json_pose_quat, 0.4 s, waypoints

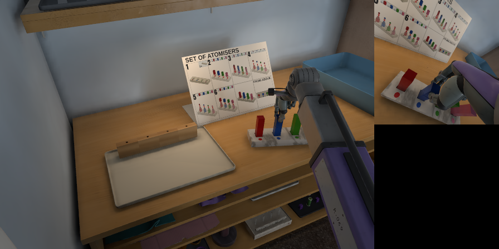R 577 -456 909, 1 4 -100, 69 -73 -2, 19, tips 14 28 122, 24 61 123, 6 63 123, -8 28 65, -17 31 57. Base. Camera 170 331 1466, 63 -52 -57, -66 -75 -5
{"arm": {"position": [0.577, -0.456, 0.909], "rotation": [0.018, -0.929, -0.369, -0.012], "gripper": 0.019, "thumb": [0.014, 0.028, 0.122], "index": [0.024, 0.061, 0.123], "middle": [0.006, 0.063, 0.123], "ring": [-0.008, 0.028, 0.065], "little": [-0.017, 0.031, 0.057]}, "base": [0.000, 0.000, 0.000]}

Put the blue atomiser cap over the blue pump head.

{"arm": {"position": [0.577, -0.456, 0.903], "gripper": 0.004, "thumb": [0.017, 0.052, 0.113], "index": [0.022, 0.048, 0.119], "middle": [0.005, 0.052, 0.118], "ring": [-0.008, 0.028, 0.063], "little": [-0.016, 0.031, 0.057]}}
